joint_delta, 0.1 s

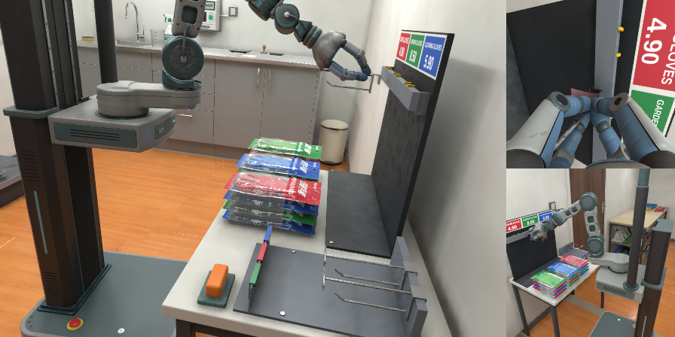R joints -13 -7 1 127 23 -7 60, 727 81 370, 88 -10 -47, 26 -73 63, 0, tips 0 -10 157, 8 0 157, 0 8 157, -10 0 158. Torso joints 574. Base. Camera 525 -979 489, -8 92 -38, 99 11 7

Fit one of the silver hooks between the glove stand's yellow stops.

R446498526421547561506500t499515491i483497489m497485491r525497483 B500500500
